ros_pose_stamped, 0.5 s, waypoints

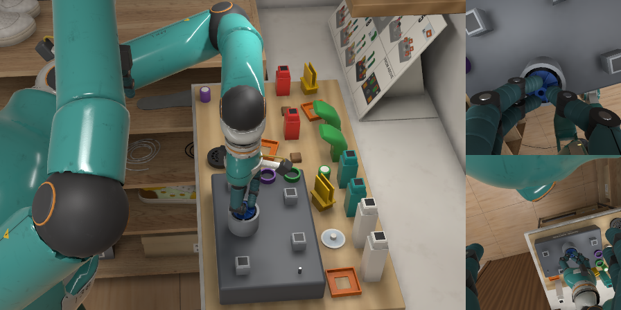R 216 44 401, 0 0 -100, 0 100 0, 126, tips 0 -75 146, 12 74 147, -12 74 147. L 403 141 136, 1 3 -100, -18 -98 -3, 3, tips 0 11 146, 12 -9 147, -12 -9 147. Base. Camera 495 -622 1030, -10 70 -71, 99 14 0
right_pose: {position: {x: 0.2161, y: 0.0440, z: 0.4006}, orientation: {x: -0.001, y: 1.000, z: 0.001, w: 0.001}}
right_gripper: {position: 0.1261}
right_thumb: {thumb_x: 0.0000, thumb_y: -0.0749, thumb_z: 0.1456}
right_index: {index_x: 0.0115, index_y: 0.0736, index_z: 0.1467}
right_middle: {middle_x: -0.0115, middle_y: 0.0736, middle_z: 0.1467}
left_pose: {position: {x: 0.4027, y: 0.1415, z: 0.1363}, orientation: {x: -0.996, y: 0.088, z: -0.004, w: 0.017}}
left_gripper: {position: 0.0030}
left_thumb: {thumb_x: 0.0000, thumb_y: 0.0111, thumb_z: 0.1460}
left_index: {index_x: 0.0115, index_y: -0.0089, index_z: 0.1473}
left_middle: {middle_x: -0.0115, middle_y: -0.0090, middle_z: 0.1471}
base: {forward: 0.0000, left: 0.0000, turn_left: 0.000}

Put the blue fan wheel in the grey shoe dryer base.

right_pose: {position: {x: 0.2164, y: 0.0437, z: 0.4006}, orientation: {x: 0.000, y: 1.000, z: 0.000, w: 0.000}}
left_pose: {position: {x: 0.4029, y: 0.1416, z: 0.1256}, orientation: {x: -0.996, y: 0.089, z: -0.007, w: 0.015}}
left_gripper: {position: 0.0000}
left_thumb: {thumb_x: 0.0000, thumb_y: 0.0059, thumb_z: 0.1435}
left_index: {index_x: 0.0115, index_y: -0.0048, index_z: 0.1459}
left_middle: {middle_x: -0.0115, middle_y: -0.0048, middle_z: 0.1455}
base: {forward: -0.0006, left: -0.0002, turn_left: 0.000}
